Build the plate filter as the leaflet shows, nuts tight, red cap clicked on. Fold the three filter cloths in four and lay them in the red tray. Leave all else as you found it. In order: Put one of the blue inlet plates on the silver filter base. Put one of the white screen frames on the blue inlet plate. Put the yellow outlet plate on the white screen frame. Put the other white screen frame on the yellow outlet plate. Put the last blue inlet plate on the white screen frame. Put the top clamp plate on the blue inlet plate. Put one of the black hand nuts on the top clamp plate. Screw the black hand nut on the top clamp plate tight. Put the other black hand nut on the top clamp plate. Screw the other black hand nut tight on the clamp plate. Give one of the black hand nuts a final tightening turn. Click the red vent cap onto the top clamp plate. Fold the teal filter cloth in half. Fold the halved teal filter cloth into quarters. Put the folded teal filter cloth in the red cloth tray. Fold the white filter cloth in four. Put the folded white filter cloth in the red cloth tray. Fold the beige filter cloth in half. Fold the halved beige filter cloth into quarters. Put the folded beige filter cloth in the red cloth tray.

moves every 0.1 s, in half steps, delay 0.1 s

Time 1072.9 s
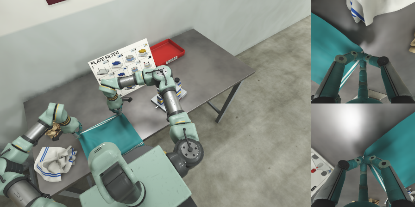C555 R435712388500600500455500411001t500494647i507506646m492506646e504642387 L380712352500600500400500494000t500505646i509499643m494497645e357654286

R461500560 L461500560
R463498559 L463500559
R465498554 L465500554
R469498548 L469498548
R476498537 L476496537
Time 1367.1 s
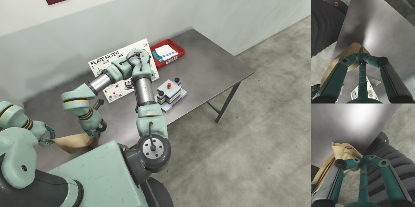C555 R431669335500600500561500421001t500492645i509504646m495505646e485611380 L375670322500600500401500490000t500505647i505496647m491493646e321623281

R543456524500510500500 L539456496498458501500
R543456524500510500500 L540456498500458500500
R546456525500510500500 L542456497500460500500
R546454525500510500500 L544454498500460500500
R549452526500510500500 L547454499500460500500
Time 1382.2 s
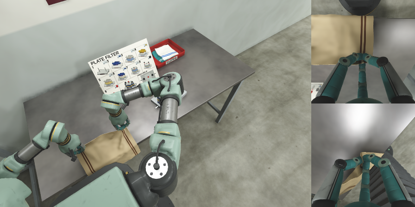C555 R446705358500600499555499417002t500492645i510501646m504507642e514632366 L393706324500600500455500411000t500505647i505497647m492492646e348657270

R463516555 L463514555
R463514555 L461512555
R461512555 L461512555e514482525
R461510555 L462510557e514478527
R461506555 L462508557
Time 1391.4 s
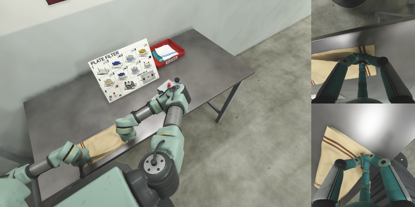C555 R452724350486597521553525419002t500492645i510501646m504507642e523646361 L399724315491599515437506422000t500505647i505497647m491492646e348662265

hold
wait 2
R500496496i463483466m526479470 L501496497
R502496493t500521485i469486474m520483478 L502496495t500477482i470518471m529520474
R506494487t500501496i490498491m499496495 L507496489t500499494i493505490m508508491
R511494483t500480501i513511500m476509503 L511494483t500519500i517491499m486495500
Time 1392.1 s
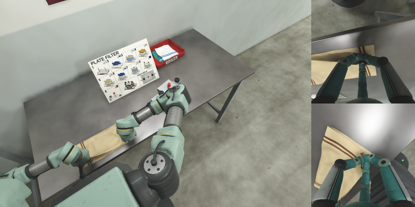C555 R452724350486597522553526419002t500492645i511501646m505507642e523646361 L399724315491598515437506423000t500505646i505497647m491492646e347662265

R513492478t500476502i519515501m469514505e501492502 L513494478t500524500i524486500m480490501e500490506
R514490475t500475503i521516503m468514506e500486504 L516490475t500527502i527483502m476487503
R514486475499500498500t500489501i512509501m482505502 L514486475498504501500t500515501i515491502m487493502
R513482478497500497500t500497500i503504500 L512482476496510501500t500505501i505497501m496498501
R509470484492500495500t500501500m499498500 L509472484494516500500
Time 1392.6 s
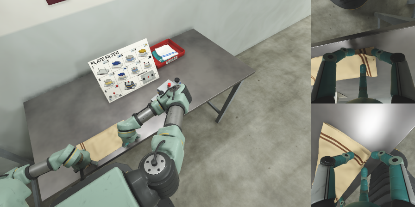C555 R455723346486597522553526419052t500466647i530516646m472518646e523644361 L401723311491599515436506423053t500534646i530483646m470483647e347660266

R505458490488500492500 L505458490490520497500t500499500
R496442501483500489500t500501500 L498442501487522494500
R492430512480500486500 L491430510485522493500i499500500
R483422522477500485500 L484422521484522491500
R480420527477500485500 L482422526484522491500
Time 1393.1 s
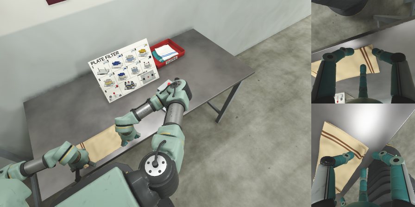C555 R455715345491599514554517418051t500467647i529517646m472517646e523639363 L402715310494599510428502431050t500533647i529483647m471484647e345654268

R480430525480500486500 L482432526486518492500
R483446522483500489500 L484448521489514493500
R489466511 L490468512
L496482506497504497500
hold
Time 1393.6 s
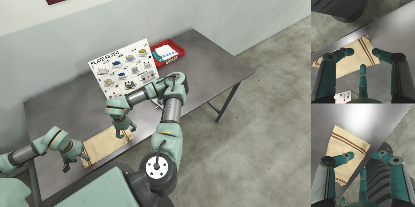C555 R452703350499600501555501416051t500467647i529517646m472517646e520630365 L399703315500600501420500440050t500533647i529483647m471484647e344644271

hold
hold
R499498498
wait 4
R492498495500504500500t500503500i498499500m502498500 L494492496500506500500
R481500494500508500500t500510500i491495500m508495500 L487484494500512500500
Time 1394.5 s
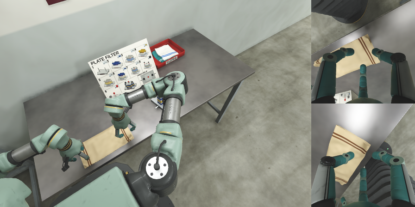C555 R452703350500600500555500416050t500467646i529517646m472517646e519630365 L399703315500600500420500441050t500533647i529483647m471484647e344644271

R465504492499514498500t500508498i490494497m510494497 L477474491500522500500
R454508492499520498500t500502500i499499500m502499500 L470468490500530500500
R443512490499524498500t500501500i498499500m502499500 L462464489500538500500
R438514489500528500500t500512496i486492494m514492494 L457460488500544500500
R438518489500530500500t500502501i499499501m501499501 L453460488500546500500
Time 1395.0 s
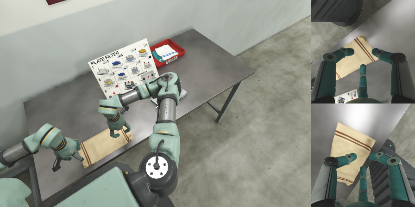C555 R443705349501600499544499410030t500477645i520512645m481511645e510633366 L393697314500600500409500458050t500533647i529483647m471484647e340638268

R442522488500530500500t500505499i494496498m507496498 L450460487501548502500
R447524490500528500500t500513495i485491492m516491492 L448464488501548502500
R451526489500526500500t500498501i503502502m496502502 L448466486500548500500
R454530492501526502500 L446468486500548500500
R457532493501526502500e452526492 L444470487500548500500
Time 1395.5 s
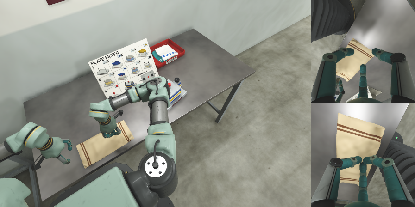C555 R433710347501600499526499403018t500481645i514508644m486508644e499639365 L383691312500600500401500489050t500533647i529483647m471484647e334629262

R459538492501524502500e456528491 L442472488500548500500
R463538493500524500500e455530489 L442474488500546500500
R469538492502520499500 L446478488500542500500
R476534494502518499500 L453482488500536500500
R481528496503514501500 L462486491500530500500
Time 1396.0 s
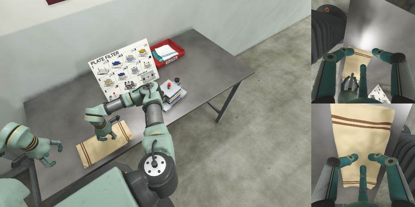C555 R425717346501600499511499401030t500477646i519511646m480511647e492644364 L372686310500600500402500519050t500533647i529483647m471484647e329622254

R489522498501512502500 L472488494500522500500
L483492496
hold
hold
R501498497500500500500
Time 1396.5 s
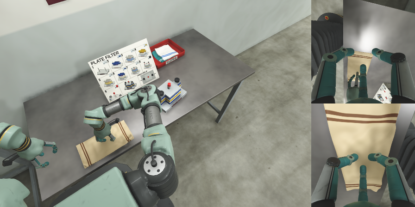C555 R424721346500600500505500400030t500477646i520511646m480511647e491647363 L368685309500600500404500529050t500533647i529483647m471484647e328621251

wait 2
Rt500513500i491495501m488507500
Rm484509502
Ri490494500m484509502
Rm484510501
Rm485509499 L502498499500502500500
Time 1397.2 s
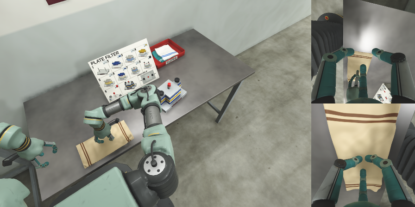C555 R424721346500600500505500400026t500490646i511506647m465520648e490647363 L368685309500600500404500528050t500533647i529483647m471484647e328621251

Rm487508498
hold
L501496497
hold
hold
hold
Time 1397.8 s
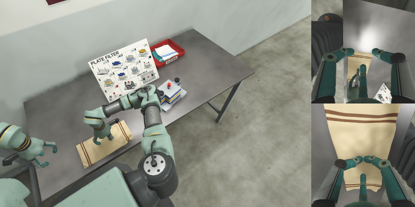C555 R424721346500600500505500400036t500490646i509505647m450529647e490647363 L368685309500600500404500529050t500533647i529483647m471484647e328621251

hold
R502498499
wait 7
R504506499
R504514499
R504520499
R502520499
R502518499
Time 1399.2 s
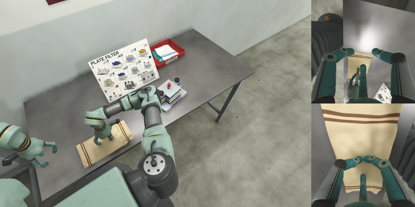C555 R424723346500600500505500400036t500490646i509505647m450529647e491649362 L368685309500600500404500529050t500533647i529483647m471484647e328621251

R502514499
R501510497
R501508497
R501506497
R502504499
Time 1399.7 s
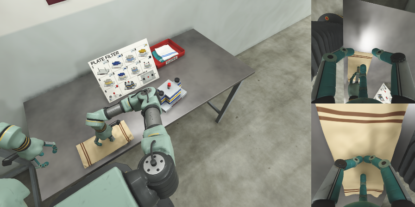C555 R424726346500600500505500400036t500490646i509505647m450529647e490650362 L368685309500600500404500529050t500533647i529483647m471484647e328621251

R502502499
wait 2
Rm517490500
hold
Rm516490500
Rm511494500
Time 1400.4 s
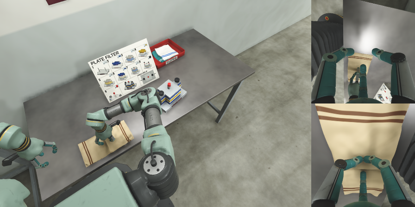C555 R424726346500600499506499400024t500491646i508505647m464521647e491650362 L368685309500600500404500529050t500533647i529483647m471484647e328621251

hold
hold
hold
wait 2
Rm508495502
hold
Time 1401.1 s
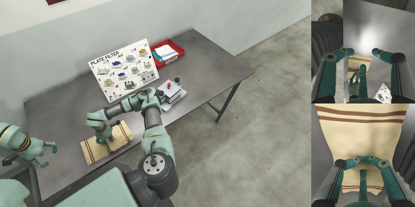C555 R424726346500600499505500400019t500491646i508505647m471517647e491650362 L368685309500600500404500529050t500533647i529483647m471484647e328621251

Rm508495502
Rm509495502
Rm509495501
Rm510494500
Rm511493498
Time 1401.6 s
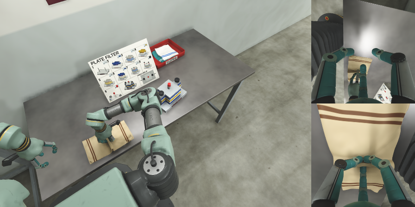C555 R423726346499600499506499400011t500490647i509504647m483510649e491650362 L368685309500600500404500529050t500533647i529483647m471484647e328621251

hold
hold
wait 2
Rt500506500i495498500m503498499
hold
Rt500507499i494498499
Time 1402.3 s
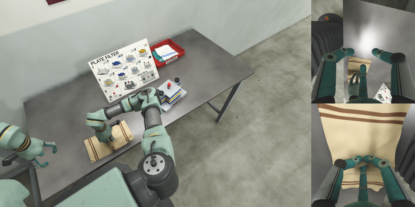C555 R423726346500600500506500400007t500489647i509504647m489507648e491650362 L368685309500600500404500529050t500533647i529483647m471484647e328621251

Rt500501498i493497499
Rt500507497i493497497m507495497 L502498499
Rt500519489i479489485m522486485
Rt500530480i467483469m535480470
Rt500533475i463481461m540476461
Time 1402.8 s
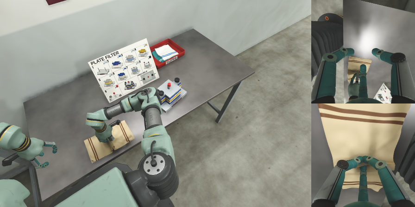C555 R424726346500600500505500400001t500493647i505500647m489507648e491650362 L368685309500600500404500529050t500533647i529483647m471484647e328621251

hold
Ri464482463m538476463
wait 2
R503498497
R503492497
R503488497
R502482499
R502476499
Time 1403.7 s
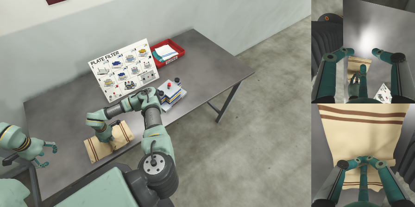C555 R424725346500600500505500400000t500493647i505500646m491507647e491650362 L368685309500600500404500529050t500533647i529483647m471484647e328621251

R501472497
R501470497
R501468497
R502464499
R502462499
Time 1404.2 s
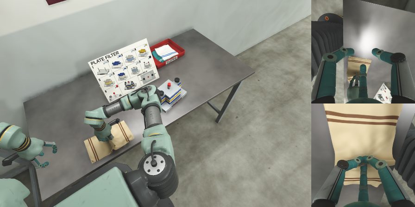C555 R424720346500600500505500400000t500493647i505500646m491507647e491646363 L368685309500600500404500529050t500533647i529483647m471484647e328621251

R502458499
R502454499
R501450497
R501450497
R501448497
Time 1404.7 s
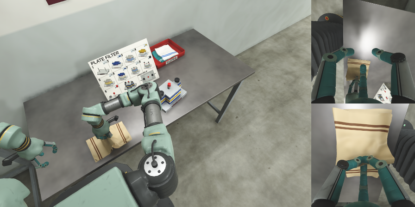C555 R424712346500600500505500400000t500493647i505500646m491507647e491641364 L368685309500600500404500529050t500533647i529483647m471484647e328621251

R502452499
R502464499
hold
R501490497
hold
